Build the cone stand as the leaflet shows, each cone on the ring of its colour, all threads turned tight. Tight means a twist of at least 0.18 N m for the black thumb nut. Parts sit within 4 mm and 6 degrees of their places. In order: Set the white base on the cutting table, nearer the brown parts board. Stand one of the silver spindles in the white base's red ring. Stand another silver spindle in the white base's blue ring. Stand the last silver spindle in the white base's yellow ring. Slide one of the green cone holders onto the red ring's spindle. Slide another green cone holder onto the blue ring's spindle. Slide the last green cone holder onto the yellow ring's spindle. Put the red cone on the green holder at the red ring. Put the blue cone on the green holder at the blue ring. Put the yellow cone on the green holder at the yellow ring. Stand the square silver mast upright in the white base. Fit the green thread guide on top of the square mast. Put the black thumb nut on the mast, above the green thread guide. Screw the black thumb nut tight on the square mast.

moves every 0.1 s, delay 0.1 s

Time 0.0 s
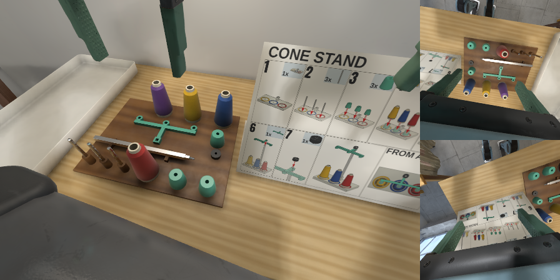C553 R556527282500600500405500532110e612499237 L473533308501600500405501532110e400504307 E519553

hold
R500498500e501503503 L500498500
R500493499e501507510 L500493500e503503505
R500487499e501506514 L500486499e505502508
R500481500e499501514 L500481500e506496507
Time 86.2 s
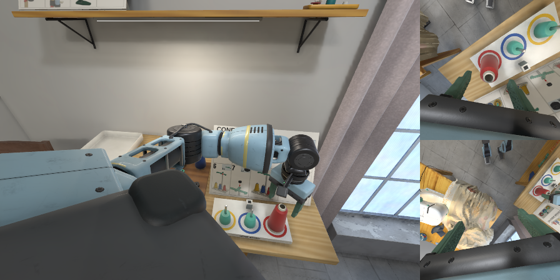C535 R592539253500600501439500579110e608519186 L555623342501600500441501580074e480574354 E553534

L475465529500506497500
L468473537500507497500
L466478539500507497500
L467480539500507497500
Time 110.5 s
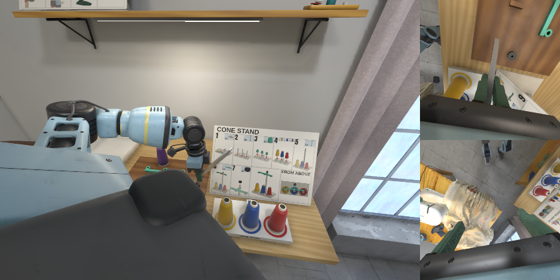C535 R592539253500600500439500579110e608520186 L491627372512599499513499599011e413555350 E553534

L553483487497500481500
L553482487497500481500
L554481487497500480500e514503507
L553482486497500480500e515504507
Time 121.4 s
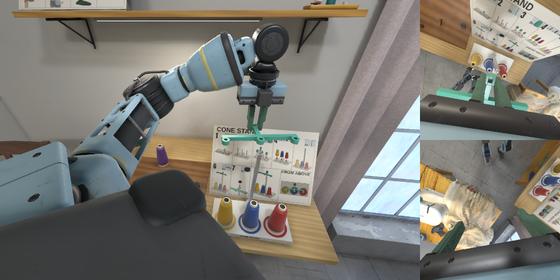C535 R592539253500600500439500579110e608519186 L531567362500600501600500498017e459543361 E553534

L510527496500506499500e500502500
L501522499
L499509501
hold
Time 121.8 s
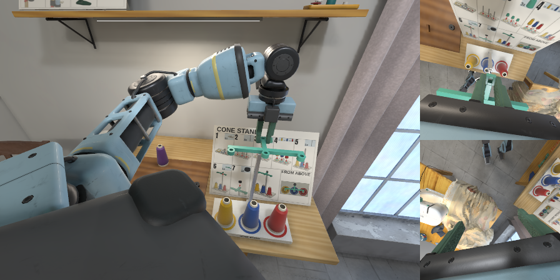C535 R592539253500600500439500579110e608520186 L536575360500600500599500487017e462542360 E553534

hold
L500505498499500500500
L499511498
L499512498
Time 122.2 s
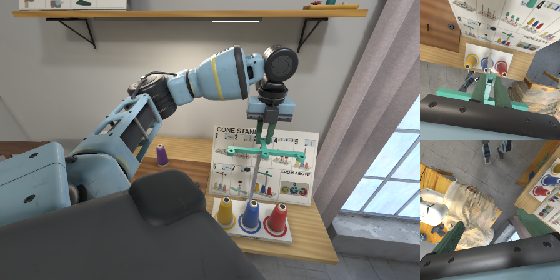C535 R592539253500600501439500579110e608520186 L536577360501600500599499487017e462543361 E553534

L500510499
L500510500
L500510500
L500507500
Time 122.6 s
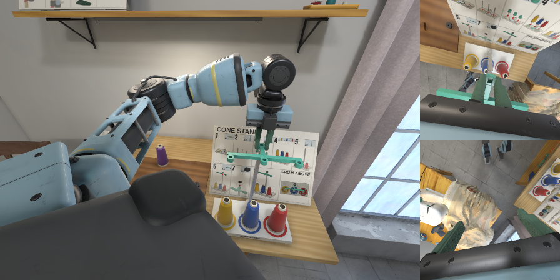C535 R592539253500600501439500579110e608520186 L536582360500600500599499487017e461545361 E553534

hold
hold
hold
L500500500500499501500
L500501501
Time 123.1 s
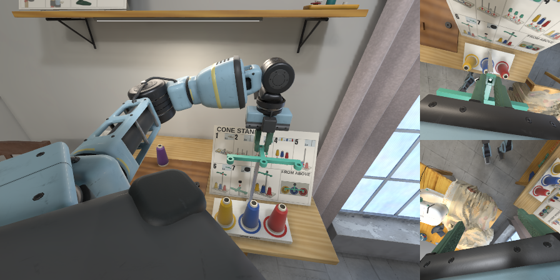C535 R592539253500600501439500579110e608520186 L536583360500600500599500487017e461546361 E553534

L500503501
L500506501
L500509500
L500509500
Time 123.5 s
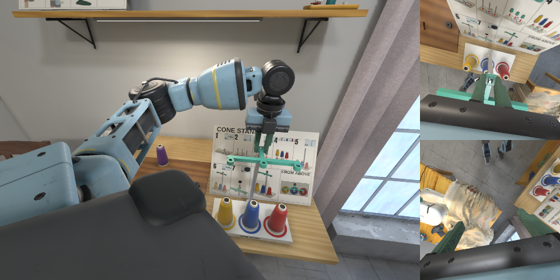C535 R592539253500600501439500579110e608520186 L536585360500600500599500488017e461546361 E553534

hold
L500502500
L500500499
hold
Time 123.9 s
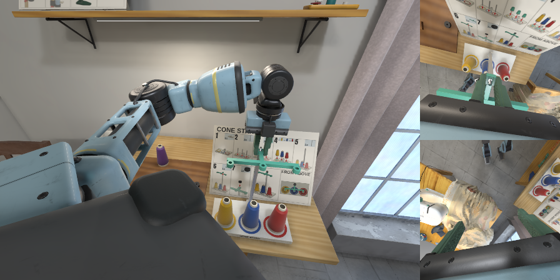C535 R592539253500600501439500579110e608520186 L536587360500600500599500488017e461547361 E553534

L500500500500500500533
hold
hold
hold
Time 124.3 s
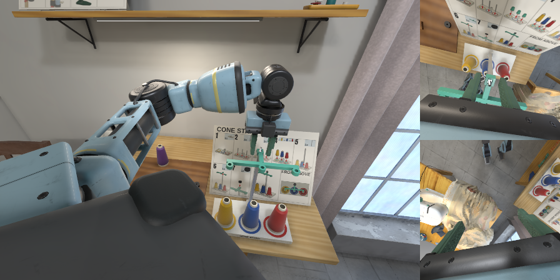C535 R592539253500600501439500579110e608520186 L536587360500600500599500488044e461547361 E553534

hold
hold
L500497500
L500483500
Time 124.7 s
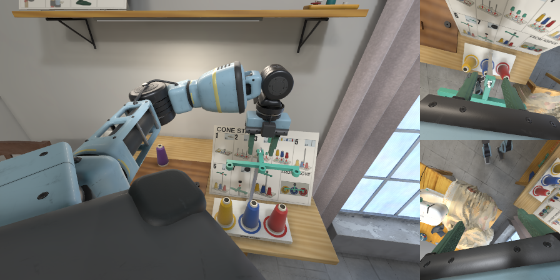C535 R592539253500600501439500579110e608520186 L536587360500600500599500488050e461547361 E553534

L499468501500499500500
L492467505500495500500
L483476510500489500500
L477494513500485500500e479495500
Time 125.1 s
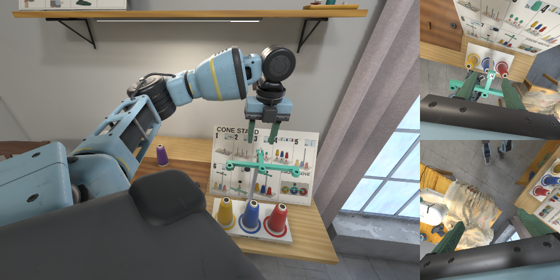C535 R592539253500600501439499579110e608519186 L533575362500600500600500493050e461544361 E553534

L476508513500482500500
L476516513500481500500
L476519513500481500500
L476518513500481500500
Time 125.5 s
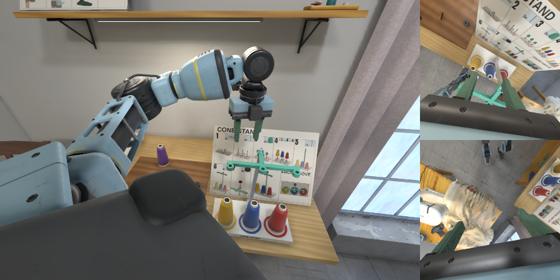C535 R592539253500600501439500579110e609520186 L523579367500600500598500520050e451544361 E553534

L477517513500481500500
L477518513500481501500
L476518513500481500500
L476518513500481500500
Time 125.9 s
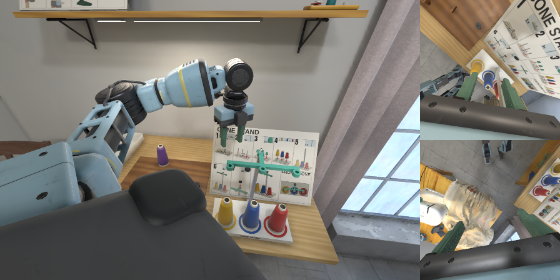C535 R592539253500600501439499579110e609520186 L513587373500600500588500547050e441548360 E553534

L476517513500481500500
L476518513500481500500
L477518513500481500500
L477518512500481500500
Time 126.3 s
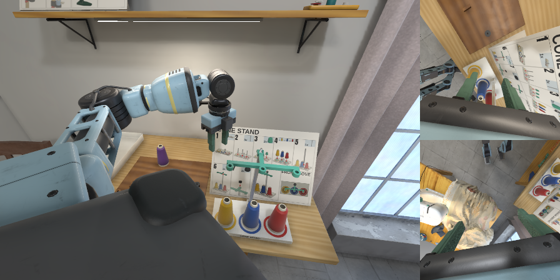C535 R592539253500600501439499579110e608520186 L503594378500600500571500570050e431550358 E553534

L477517513501482500500
L477517513501482501500
L477518513500481500500
L478521512500481500500
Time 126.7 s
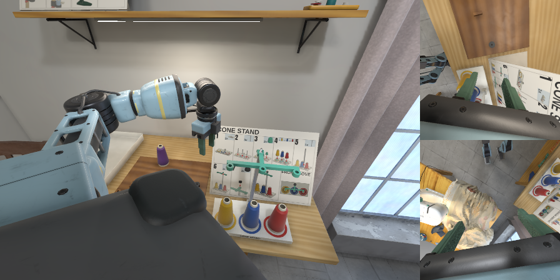C535 R592539253500600501439500579110e609520186 L493602384500600500549500587050e423552355 E553534

L480522511500481500500
L483525509500481500500
L486527507500481500500
L490529506500481500500
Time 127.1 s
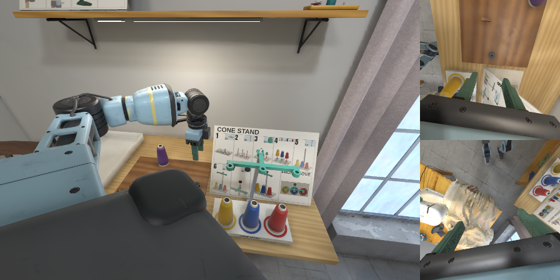C535 R592539253500600501439500579110e608520186 L485612388500600500522500597050e418553352 E553534

L493530504500482500500
L496532502500482500500
L498533501501482500500
L499541500501488500500
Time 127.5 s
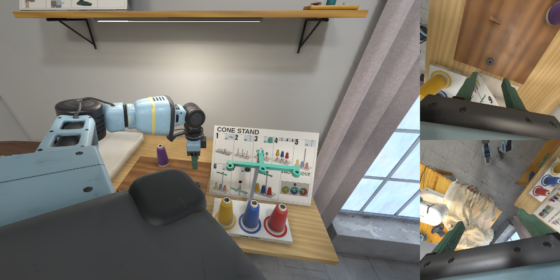C535 R592539253500600501439500579110e608520186 L482625390500600500495500600050e417554352 E553534

L501548499
L500546500500499500500e513508506
L500536500
L500519500500500499500
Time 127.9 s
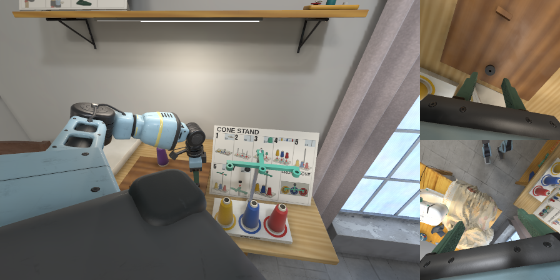C535 R592539253500600500439500579110e608519186 L482644390499600500487500599050e421558354 E553534

hold
L500500500
hold
L500502500
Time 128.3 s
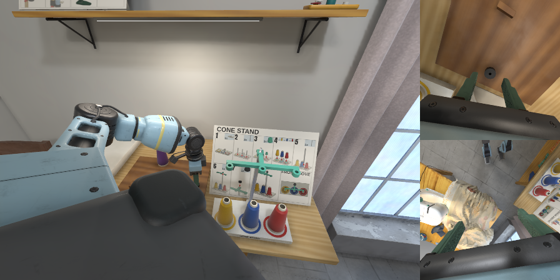C535 R592539253500600501439500579110e608519186 L482647390500600500487500599050e422559354 E553534

L501510500
L501519500500501501500
L501522500
L501520500
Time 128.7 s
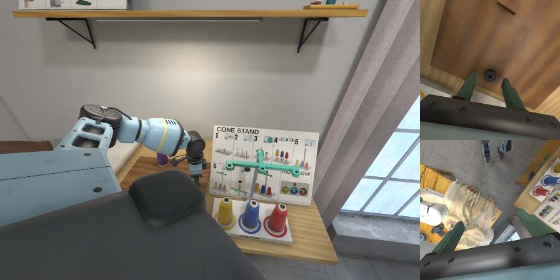C535 R592539253500600501439500579110e608520186 L482653390500600500488500599050e424560355 E553534

L500512500
hold
hold
L500500500500500500460
L500500501500500500460
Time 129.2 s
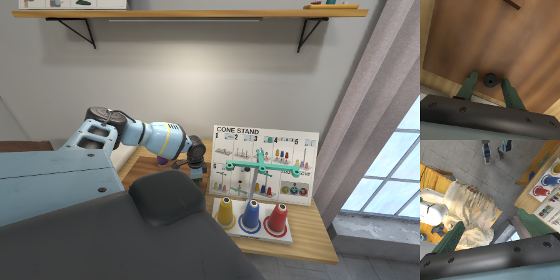C535 R592539253500600501439500579110e608519186 L482657390499600500488500599050e426562355 E553534

L500500500500500500460
L500500500500500500466
hold
hold
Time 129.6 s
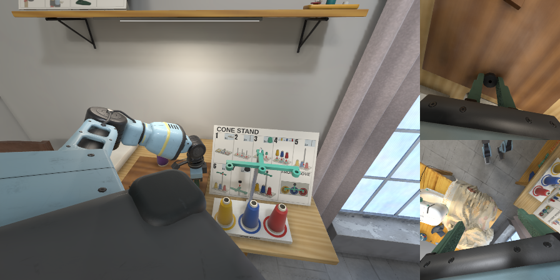C535 R592539253500600501439500579110e608520186 L482657390499600500488500599026e426562355 E553534

L500498500500499500500
L500489500500495500500
L501480500500489500500
L502473499500484500500
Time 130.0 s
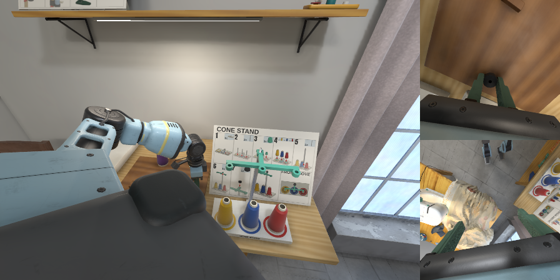C535 R592539253500600500439500579110e608520186 L482654390500600500483500598026e426562355 E553534

L504471498500482500500
L506471496500481500500
L509471495500481499500
L510473494500481500500
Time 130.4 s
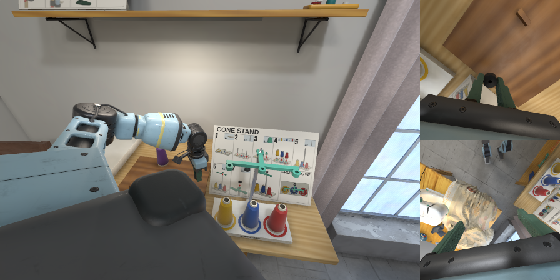C535 R592539253500600501439500579110e608520186 L484641388500600500457499590026e422558354 E553534

L512473493500481500500
L514475492500481500500
L515475492500480500500
L516476491500480500500
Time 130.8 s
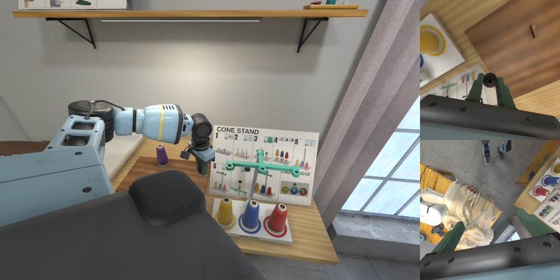C535 R592539253500600500439500579110e608520186 L489630385500600501433499574026e422556354 E553534

L516476491500481500500
L516477490500481500500
L516477490500481499500
L516477491500481499500e510493504
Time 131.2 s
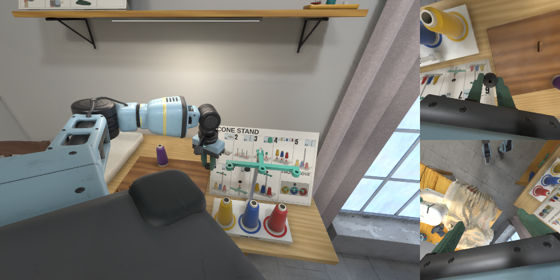C535 R592539253500600500439500579110e608520186 L496620381500600501415500552026e424555355 E553534

L516476491500480500500
L516475491500480500500
L516477490500481500500
L517476490500481500500
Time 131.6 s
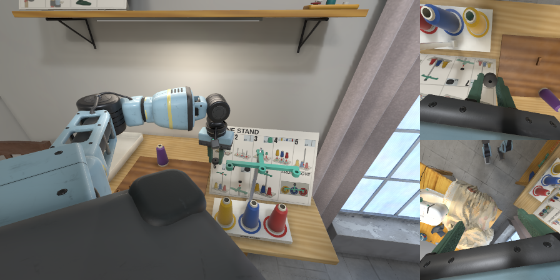C535 R592539253500600500439500579110e608520186 L503610377500600501403500525026e428553357 E553534

L516477490500481500500
L516476491500480499500
L516477491500480499500
L516477491500481500500
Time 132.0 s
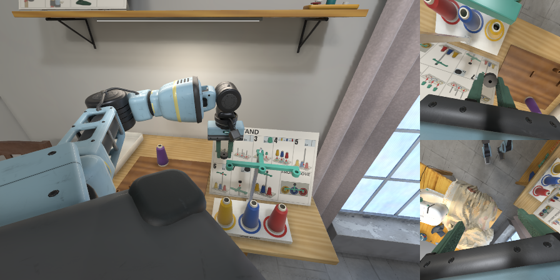C535 R592539253500600500439500579110e608520186 L510599373501600501400501497026e434551359 E553534

L517477490500481500500
L517477490500481499500
L516476490500480499500
L515477491500481500500
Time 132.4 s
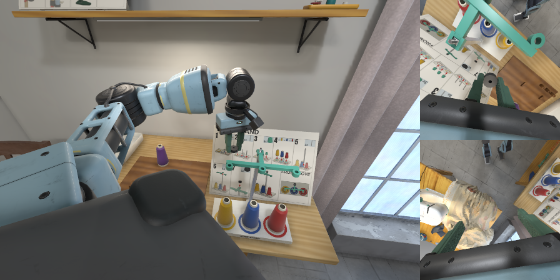C535 R592539253500600500439500579110e608520186 L517589369501600502405501468026e441549360 E553534

L516476491500481500500e519489502
L517477491500480499500e518487501
L516476490500480499500
L516476490500481499500
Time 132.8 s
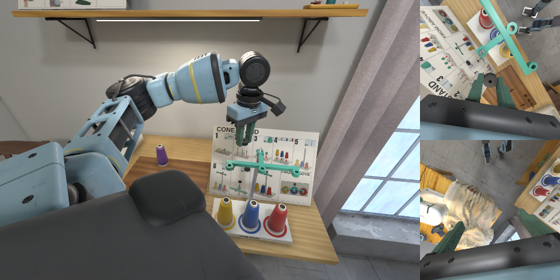C535 R592539253500600500439500579110e608520186 L524579365501600502418502442026e448544361 E553534

L516478490500481500500
L518481490500481500500
L518487490500481500500e519488498
L512501493500484499500e508489498
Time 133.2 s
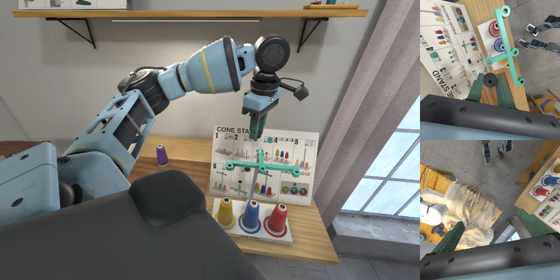C535 R592539253500600500439500579110e608519186 L532570360501600502438502422026e457540361 E553534

L505513497500488499500e499496499
L500512499e498501500
L500505500500498500500e499503501
L500501500e500502501
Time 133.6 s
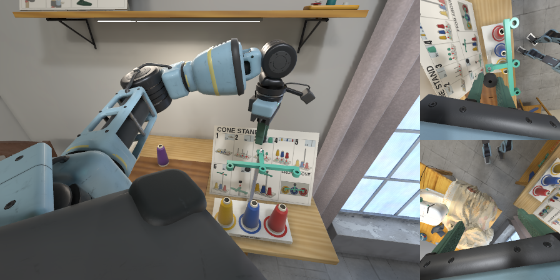C535 R592539253500600501439500579110e608520186 L534574359501600502450502413026e459538360 E553534

hold
hold
hold
L503508501
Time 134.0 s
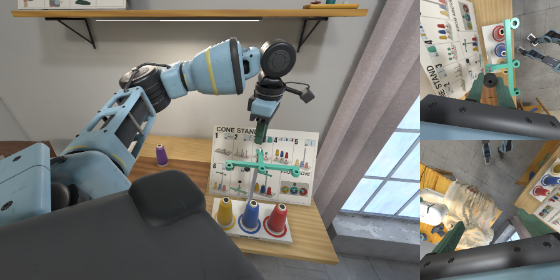C535 R592538253500600501439500579110e608519186 L533573359501600502450503413026e459538360 E553534

L505514501
L504514501
L501508500
L500504499
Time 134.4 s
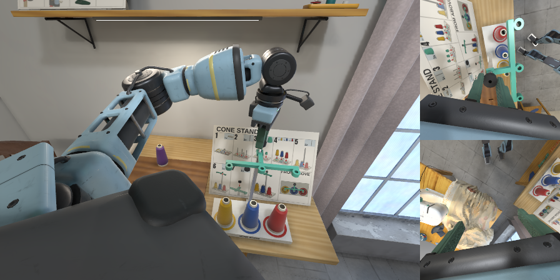C535 R592539253500600500439500579110e608519186 L535578359501600502450503413026e459539360 E553534

hold
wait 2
L500501501
L501502501499500500500
L501504500
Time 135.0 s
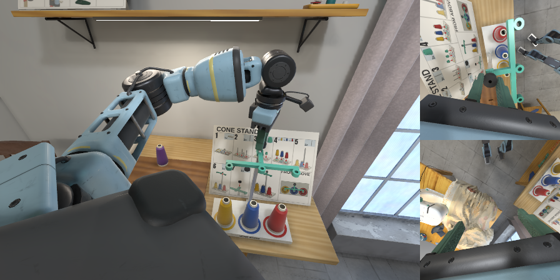C535 R592539253500600501439500579110e608519186 L535579359501600502450503413026e459540360 E553534

L500505500
L500506500
L500506500
L500504500
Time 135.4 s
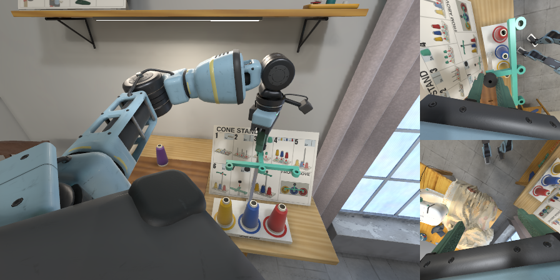C535 R592539253500600501439500579110e608519186 L535581359501600501450502413026e459541360 E553534

hold
hold
L500500500501522500500
L500500500501544501500e500500500
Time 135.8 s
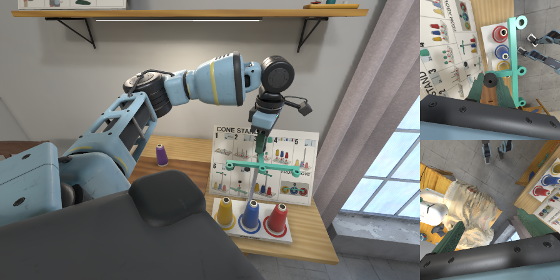C535 R592539253500600501439500579110e608519186 L535582359501600501450502413026e459541361 E553534

L500500500501553501500
L500500500501555501500
L500501500500554501500e500501500
L500501500500554501500
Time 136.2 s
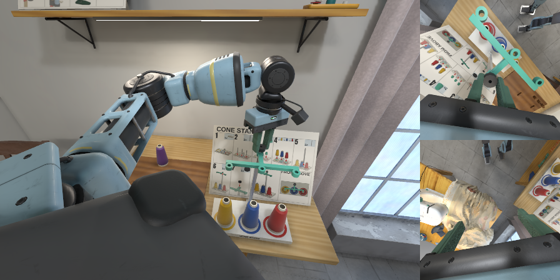C535 R592539253500600501439500579110e608519186 L535582359501600502406502467026e459542361 E553534

L500501500500554501500
L500501500501555501500
L500501500501555501500e500500500
L500501500500554501500
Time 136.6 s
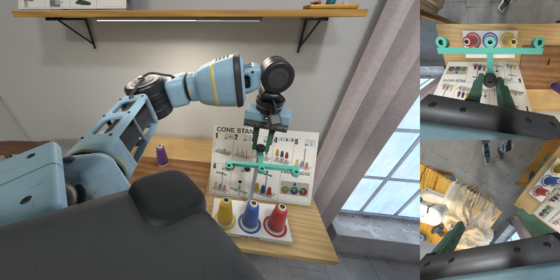C535 R592539253500600501439500579110e608519186 L535582359501600502411500545026e460543361 E553534

L500501500500554501500
L500501500501554501500
L500501500501554501500e500499500
L500501500501554501500
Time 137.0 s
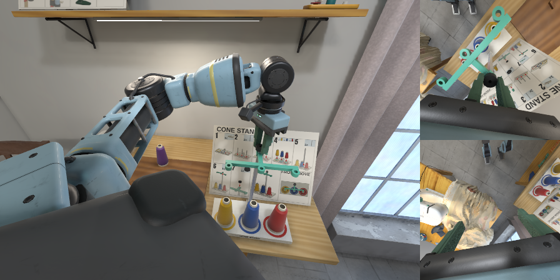C535 R592539253500600501439500579110e608519186 L535582359501600502470499595026e460544361 E553534

L500501501501554501500
L500501501501554501500
L500501501501554501500e500500500
L500501500501554501500
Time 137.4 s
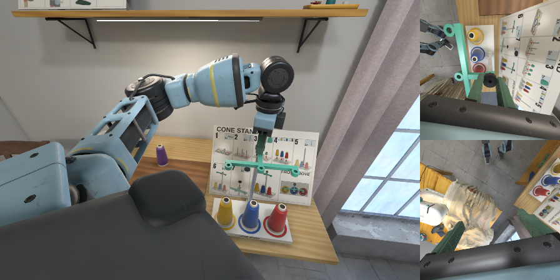C535 R592539253500600501439500579110e608519186 L535582359501600502547498588026e460544361 E553534

L500501500501554501500
L500501500501554501500
L500501500501554501500e500500500
L500501500500555501500
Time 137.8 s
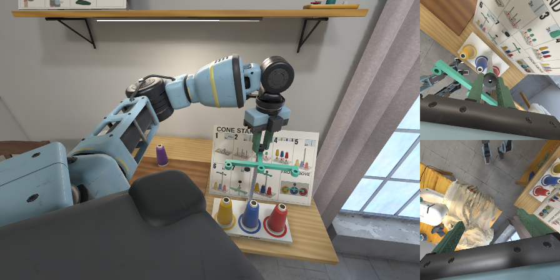C535 R592539253500600501439500579110e608519186 L535582359501600502596499528026e460545361 E553534

L500501500500554501500
L500501500501554501500e500500500
L501501500501554501500
L500501500500554501500
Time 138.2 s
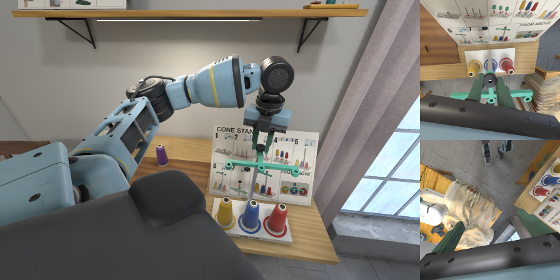C535 R592539253500600501439500579110e608519186 L535582359501600502586500450026e460545361 E553534

L500501500500555501500
L500501500500550501500e500499500
L500501500500532500500
L500501500500512500500
